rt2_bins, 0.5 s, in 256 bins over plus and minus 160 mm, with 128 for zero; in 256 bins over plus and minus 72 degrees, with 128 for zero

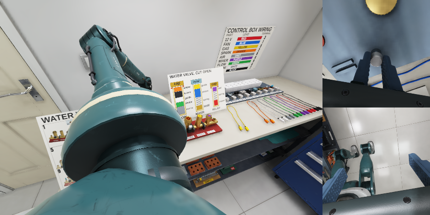R 308 -280 368, 0 0 -100, 0 -100 0, 110. L 163 665 44, 1 -1 -100, 65 76 0, 20. Base. Head 71 38. Camera 58 81 532, 26 74 -62, 95 -33 0

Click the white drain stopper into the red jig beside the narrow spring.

0 128 128 128 128 128 128 0 141 116 156 128 128 131 231 128 128 128 128 128
